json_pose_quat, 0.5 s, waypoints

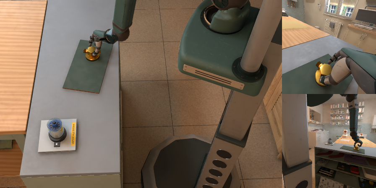R 628 -122 856, 34 32 -88, 68 -74 -1, 33, tips 15 14 125, 15 80 126, 7 43 74. Base. Camera -23 890 2120, 21 -55 -81, -92 -39 2
{"arm": {"position": [0.628, -0.122, 0.856], "rotation": [0.090, -0.905, -0.352, -0.223], "gripper": 0.033, "thumb": [0.015, 0.014, 0.125], "index": [0.015, 0.080, 0.126], "middle": [0.007, 0.043, 0.074]}, "base": [0.000, 0.000, 0.000]}

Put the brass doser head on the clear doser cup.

{"arm": {"position": [0.629, -0.121, 0.852], "rotation": [0.088, -0.905, -0.352, -0.223], "gripper": 0.027, "thumb": [0.015, 0.022, 0.125], "index": [0.015, 0.074, 0.126]}}
